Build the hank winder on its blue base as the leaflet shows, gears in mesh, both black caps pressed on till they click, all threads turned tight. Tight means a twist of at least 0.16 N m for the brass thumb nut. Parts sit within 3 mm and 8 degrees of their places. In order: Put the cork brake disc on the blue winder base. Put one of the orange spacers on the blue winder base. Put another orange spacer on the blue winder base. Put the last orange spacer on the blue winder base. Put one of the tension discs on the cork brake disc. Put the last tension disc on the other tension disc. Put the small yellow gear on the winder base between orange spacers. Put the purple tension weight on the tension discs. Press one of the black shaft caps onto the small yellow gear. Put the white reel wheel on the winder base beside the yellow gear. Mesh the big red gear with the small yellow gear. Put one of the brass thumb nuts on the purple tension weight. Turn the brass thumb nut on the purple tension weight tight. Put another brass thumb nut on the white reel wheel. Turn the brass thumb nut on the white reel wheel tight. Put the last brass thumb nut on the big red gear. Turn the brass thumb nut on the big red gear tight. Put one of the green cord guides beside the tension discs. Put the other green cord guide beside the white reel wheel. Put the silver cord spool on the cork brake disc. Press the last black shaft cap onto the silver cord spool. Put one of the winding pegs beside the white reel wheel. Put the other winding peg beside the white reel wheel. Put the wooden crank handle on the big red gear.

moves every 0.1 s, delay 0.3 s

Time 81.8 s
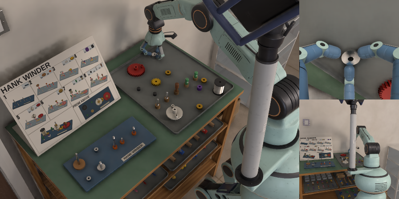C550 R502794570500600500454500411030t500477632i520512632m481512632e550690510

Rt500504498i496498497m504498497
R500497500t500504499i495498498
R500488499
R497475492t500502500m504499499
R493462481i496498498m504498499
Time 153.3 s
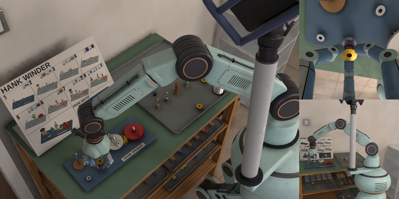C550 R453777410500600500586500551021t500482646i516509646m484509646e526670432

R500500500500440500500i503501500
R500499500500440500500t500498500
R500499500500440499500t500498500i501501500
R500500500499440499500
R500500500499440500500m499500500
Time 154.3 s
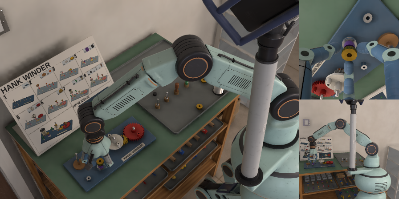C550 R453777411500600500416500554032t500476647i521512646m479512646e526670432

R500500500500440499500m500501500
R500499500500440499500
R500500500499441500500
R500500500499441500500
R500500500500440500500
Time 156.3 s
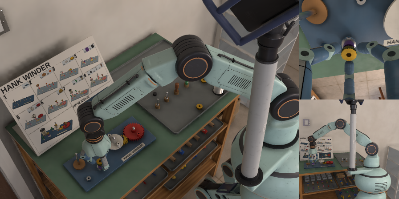C550 R453776411500600500600500506033t500476647i521512646m479513647e526670432

R500500500500510500500t500505500i496498500m504497500
R500500500501529500500t500501500i496498500m502499500
R500501500501548500500t500502499i498499499m503498499
R500501500501558500500t500507497i493496497m508495496
R500501500500559501500t500511495i488494493m512492493
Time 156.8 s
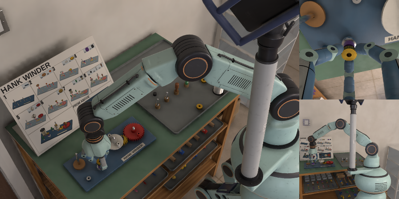C550 R453776411500600500600500492024t500481647i517510647m483510647e526670432

R500500500500560501500t500512494i487493492m514491492
R500500500500559500500t500511495i487493493
R500500500500559499500
R500500500501560500500
R500500500501560500500
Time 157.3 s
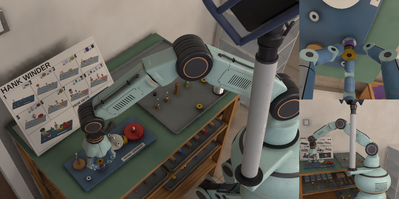C550 R453776411500600500541500409021t500482646i516509646m484510646e526670432

R500499500500560500500
R500500500500559500500
R500500500500559500500
R500500500500560500500
R500500500501560500500
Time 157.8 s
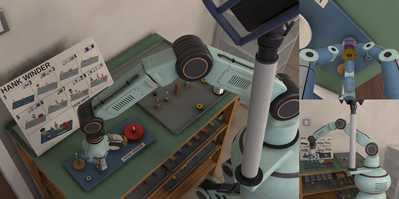C550 R453776411500600500436500423021t500482646i516509646m484510646e526670432

R500500500501559500500
R500500500500560500500
R500500500500560501500
R500500500501559500500m512491493
R500499500501559500500
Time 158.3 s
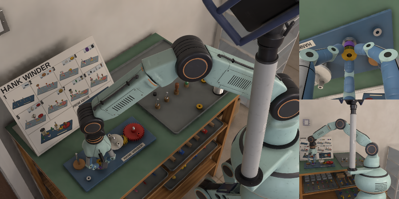C550 R453777410500600500403500522021t500482646i516509646m484510646e526671431

R500500500500560500500
R500500501500560501500
R500500501501559501500
R500500500501559500500
R500500500500559500500
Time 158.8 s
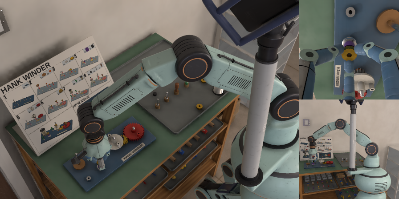C550 R453777410500600500466500594021t500482646i516509646m484509646e526671432

R500500500500559500500
R500499500501556500500
R500500500501535500500
R500500500500512500500
hold
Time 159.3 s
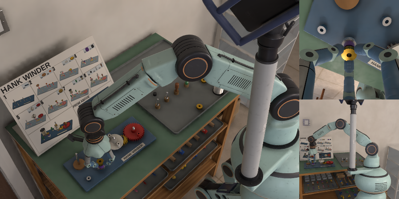C550 R453777411500600500576500565021t500482646i516509646m484509646e526670432

Rt500509496i489495495m510493495
Rt500507497i492496496m508494496
R500499500500498500500t500502499i497499499m503498499
R500500500500493500500t500499500i501500500m499500500
R500500500500473500500t500497500i503501500m498502500
R500500500500452500500t500496500i504502500m497502500
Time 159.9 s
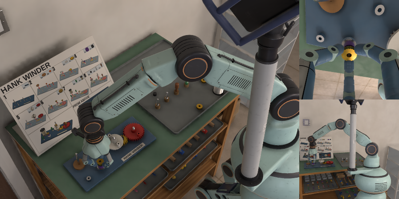C550 R453777411500600500588500548021t500482646i516509646m484509646e526671432

R500500500500442500500
R500500500499441500500t500497500i501501500
R500500500499440500500i501500500m499501500
R500500501500440500500i501500500m499501500
R500500500500440500500
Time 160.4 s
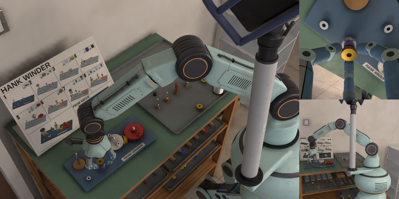C550 R453777411500600500554500584028t500478647i519511646m481511647e526671431

R500500500500440499500
R500500500500441499500
R500500500499440500500
R500500500499440500500
R500500500500440500500
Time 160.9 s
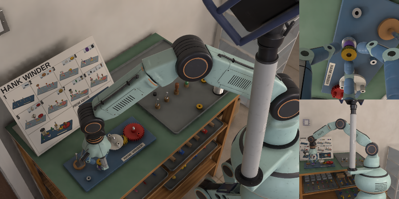C550 R453777411500600500439500580032t500476647i521512646m479512647e526670431

R500500500500440500500
R500500500500441499500
R500500500500440499500
R500500500499441500500
R500500500499441500500
